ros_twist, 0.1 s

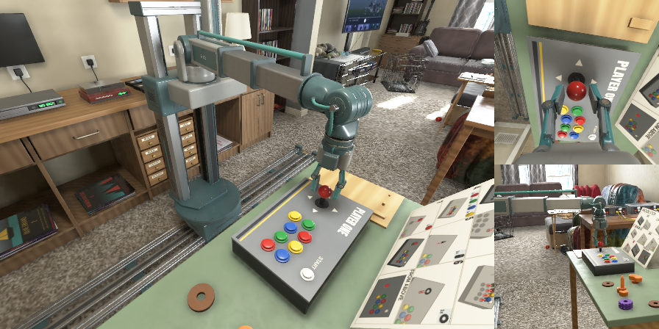R 825 -189 111, -1 0 -100, 98 18 0, 43. Base. Camera 1004 -672 513, -57 60 -57, 72 69 1

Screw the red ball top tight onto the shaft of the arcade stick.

twist: {linear: {x: 0.000, y: 0.000, z: 0.000}, angular: {x: 0.03, y: -0.03, z: 2.09}}
gripper: {position: 0.043}
cmd_vel: {linear: {x: 0.000, y: 0.000}, angular: {z: 0.00}}
